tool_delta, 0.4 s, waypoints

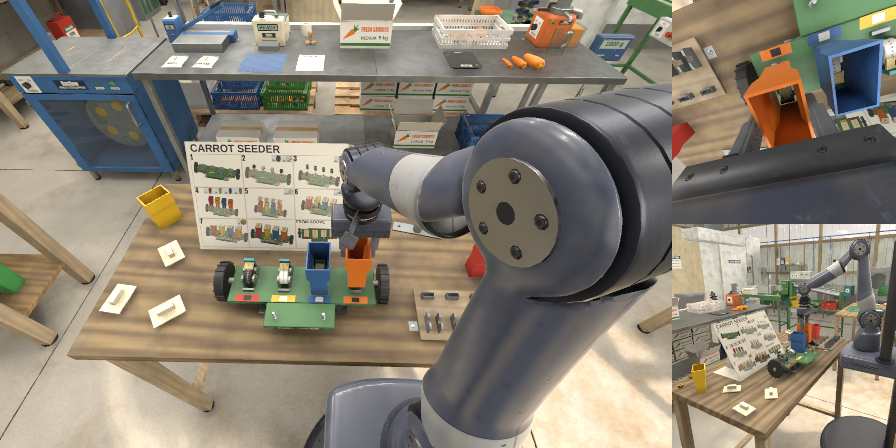R 47 530 377, 0 100 -1, -100 0 2, 51. Base. Camera 716, 0 76 65, 100 0 0

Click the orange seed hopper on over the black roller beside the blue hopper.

R502500523500500500490 B500500500
